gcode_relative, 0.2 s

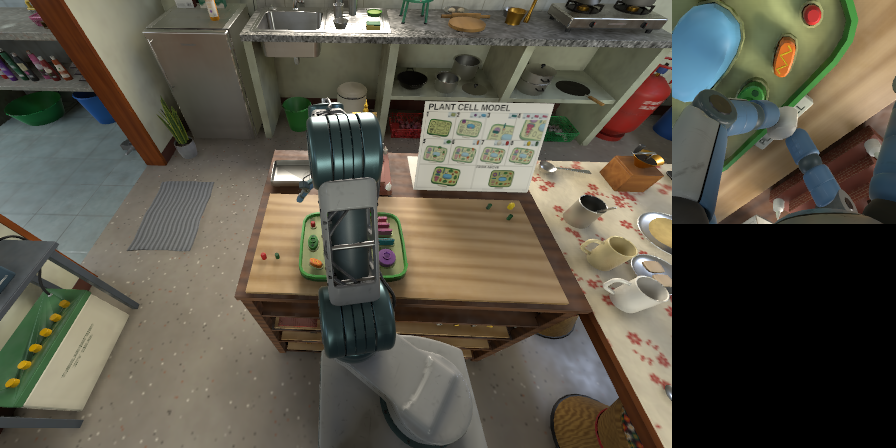R 573 159 116, 0 -7 -100, 100 -8 1, 15, tips 0 -18 157, 112 0 147, 0 16 157, -115 0 146. Base. Camera 14 163 743, 60 0 -80, 0 -100 0

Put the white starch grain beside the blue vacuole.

G91 G1 X-49.9 Y-17.3 Z0.1 A-0.2 B-0.4 C17.7 S0.4
